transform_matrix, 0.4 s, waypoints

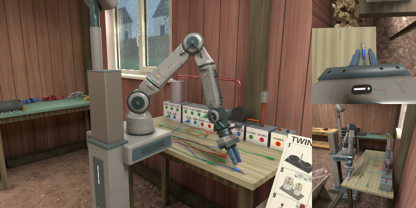R 226 -453 52, -3 -50 -86, -100 6 1, 26. Base. Camera -765 -890 522, 71 67 -19, 68 -73 -2
matrix: -0.044 -0.998 -0.035 0.226 -0.864 0.055 -0.501 -0.453 0.502 0.008 -0.865 0.052; gripper: 0.026
base: 0.000 0.000 0.000

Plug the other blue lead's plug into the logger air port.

matrix: -0.036 -0.999 -0.031 0.229 -0.864 0.047 -0.501 -0.448 0.502 0.008 -0.865 0.012
